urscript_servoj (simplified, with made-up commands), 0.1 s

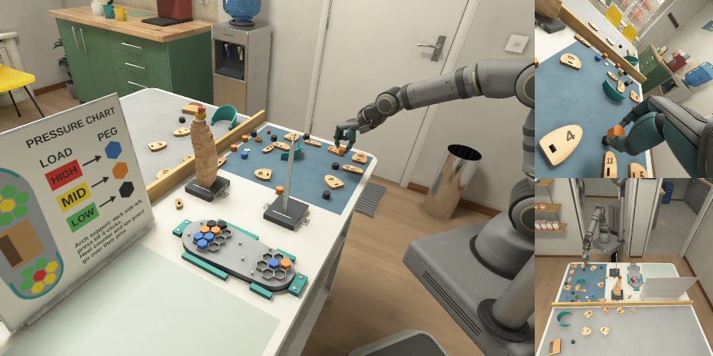R joints -35 15 -12 108 -1 20 7, 505 196 103, 1 0 -100, 95 30 1, 9, tips 13 24 104, 13 53 105, 6 38 53. Torso joints 514. Base. Camera -219 756 596, 75 -33 -58, -36 -93 7
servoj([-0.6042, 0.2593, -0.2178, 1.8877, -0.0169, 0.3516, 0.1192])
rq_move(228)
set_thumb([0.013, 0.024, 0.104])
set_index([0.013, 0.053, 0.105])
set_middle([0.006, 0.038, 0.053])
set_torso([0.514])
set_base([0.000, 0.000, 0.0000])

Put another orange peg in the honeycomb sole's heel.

servoj([-0.6110, 0.2056, -0.2160, 1.9558, -0.0269, 0.3434, 0.1174])
rq_move(255)
set_thumb([0.014, 0.035, 0.101])
set_index([0.015, 0.044, 0.103])
